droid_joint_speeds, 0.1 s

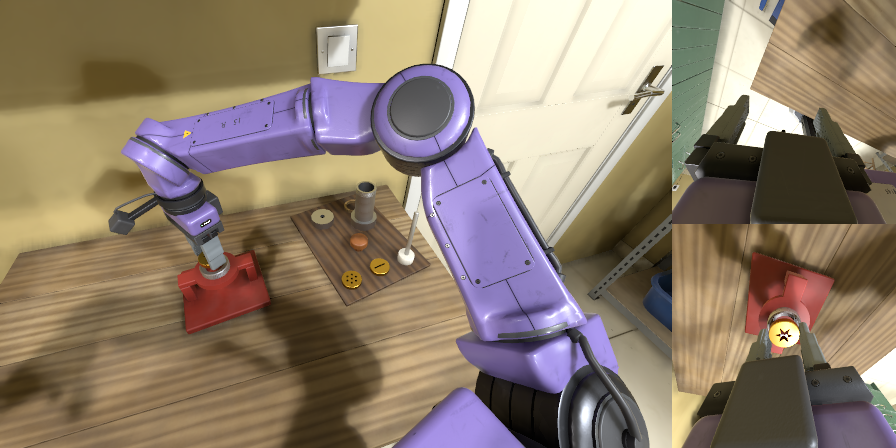R joints 128 12 51 79 108 88 -84, 546 -58 121, 0 0 -100, -97 -26 0, 41. L joints 161 -16 -37 103 50 -86 -16, 439 390 216, 0 0 -100, 0 -100 0, 94. Torso joints 643. Base. Head -35 44. Camera 118 -47 543, 59 -41 -70, -57 -82 0

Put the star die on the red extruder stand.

[-0.07, -0.01, 0.00, 0.02, -0.02, -0.08, 0.06, 0.67, 0.00, 0.00, 0.00, 0.00, 0.00, 0.00, 0.00, 0.00, 0.000, 0.000, 0.000, 0.00, 0.00, 0.00]
